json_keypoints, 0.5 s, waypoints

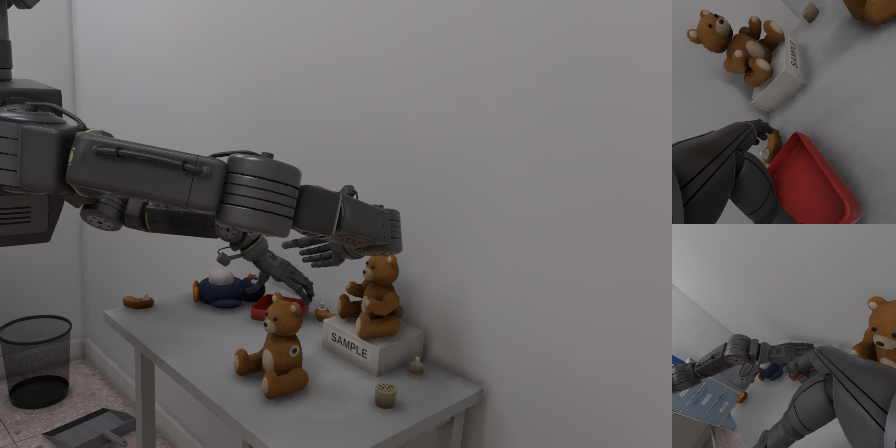R 513 -156 235, -68 67 -29, 73 61 -30, 81, tips 13 -11 103, 18 87 105, 3 89 106, -11 90 102, -24 87 86. L 593 44 45, 20 17 -97, -64 77 0, 81, tips 12 31 89, 18 -110 90, 3 -111 91, -11 -111 88, -26 -104 71. Base. Camera -42 -1082 562, 55 80 -25, 83 -55 6
{"right": {"points": [594.6, -236.4, 270.4, 476.2, -186.1, 250.8, 550.0, -125.0, 220.2], "thumb": [12.8, -11.0, 103.0], "index": [17.7, 86.7, 105.0], "middle": [3.5, 89.1, 105.7], "ring": [-10.6, 89.5, 102.3], "little": [-23.6, 87.2, 86.1]}, "left": {"points": [569.4, 23.9, 161.0, 560.6, 82.5, 45.2, 625.0, 5.2, 44.9], "thumb": [12.4, 31.0, 89.0], "index": [17.8, -110.3, 89.8], "middle": [3.2, -110.9, 91.2], "ring": [-10.7, -111.1, 87.7], "little": [-25.6, -104.4, 70.8]}, "base": [0.0, 0.0, 0.000]}

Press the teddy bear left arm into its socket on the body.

{"right": {"points": [594.5, -236.4, 270.5, 476.1, -186.1, 250.9, 549.9, -125.0, 220.2], "thumb": [12.7, -11.1, 103.6], "index": [17.7, 88.8, 103.7], "middle": [3.5, 89.3, 105.6], "ring": [-10.0, 89.6, 102.0], "little": [-23.8, 88.3, 85.4]}, "left": {"points": [574.7, 29.1, 131.4, 566.1, 87.6, 15.5, 630.6, 10.4, 15.4], "thumb": [12.4, 18.4, 99.1], "index": [17.7, -94.1, 102.1], "middle": [3.2, -93.9, 103.4], "ring": [-10.7, -95.6, 98.4], "little": [-24.1, -94.8, 81.1]}, "base": [0.0, -0.1, 0.000]}
